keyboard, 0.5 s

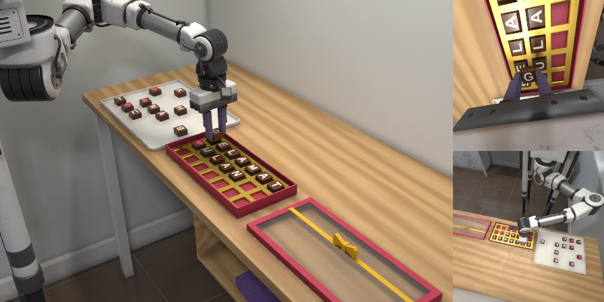R -54 637 1220, 1 100 0, -81 1 -59, 29. Base. Camera 706, -2 50 87, 100 4 0

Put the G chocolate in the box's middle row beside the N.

> d39 f1 s93 q46 x2
